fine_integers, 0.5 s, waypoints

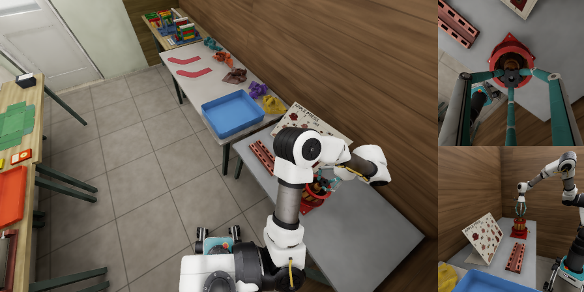R 364 -566 243, 0 0 -100, -78 -62 0, 39, tips 0 -26 200, 24 14 200, -21 12 200. Base. Camera 118 -10 1046, 52 -1 -85, -3 -100 0
36439,-56611,24275,28285,-13631,2,3884,0,-2570,19967,2359,1397,19977,-2095,1241,19959,0,0,0

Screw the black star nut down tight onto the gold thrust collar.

36420,-56616,24233,25023,-19044,86,1869,0,-62,19171,-743,-461,18800,732,-505,18792,-3,4,0
